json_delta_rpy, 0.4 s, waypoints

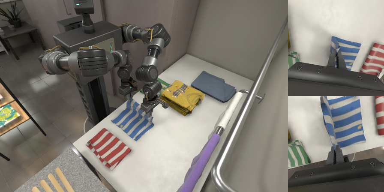R 394 -12 939, 16 0 -99, -1 -100 0, 4. L 556 -13 937, 0 0 -100, -1 -100 0, 6. Base. Camera 877 -455 1649, -45 53 -72, 74 67 4

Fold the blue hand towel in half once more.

{"right": {"position": {"x": 0.0, "y": 29.1, "z": -0.1}, "rotation": {"roll": -0.1, "pitch": 0.1, "yaw": 4.2}, "grip": 0.06}, "left": {"position": {"x": 0.2, "y": 41.7, "z": 0.6}, "rotation": {"roll": 0.0, "pitch": 0.0, "yaw": 4.2}, "grip": 0.04}, "base": {"forward": 0.0, "left": 0.0, "turn_left": -4.0}}
